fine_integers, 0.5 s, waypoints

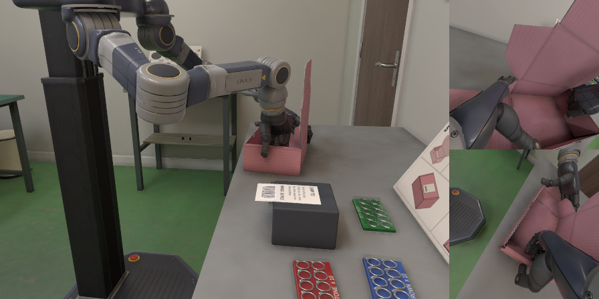R 481 -123 837, -4 -34 -94, 14 93 -34, 13, tips 17 27 106, 18 65 106, 6 44 67, -10 41 62, -21 40 56. L 522 80 853, -14 -86 -49, -99 8 14, 96, tips 24 37 106, 21 -130 107, 4 -130 108, -13 -131 105, -31 -125 83. Base. Camera 509 -1001 1158, -15 94 -32, 99 16 -1
48056,-12340,83712,-2277,-30703,5399,1282,1684,2706,10570,1767,6542,10611,626,4435,6730,-952,4093,6195,-2125,3981,5590,52159,7959,85265,15393,-15355,7403,9600,2361,3743,10555,2112,-12968,10688,428,-13035,10792,-1279,-13068,10458,-3084,-12499,8344,0,0,0

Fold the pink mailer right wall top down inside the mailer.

48032,-12736,83562,-2239,-30335,6470,0,1826,3774,10329,1827,5733,10476,626,4336,6834,-1052,4093,6095,-2100,3979,5576,51899,7702,83985,15315,-15697,7744,9600,84,2724,11088,2004,-12509,10971,486,-12562,10989,-1283,-13062,10468,-3122,-12585,8284,6,-1,0
